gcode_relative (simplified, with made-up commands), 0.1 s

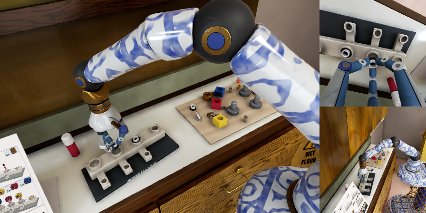R 616 143 89, 1 1 -100, 56 83 1, 15, tips 0 -16 146, 13 8 146, -14 8 146. Base. Camera 198 358 562, 53 -58 -62, -78 -61 -9

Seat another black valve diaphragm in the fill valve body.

G91 G1 X-0.4 Y0.2 Z-4.9 A0.0 B0.0 C0.0 S0.5
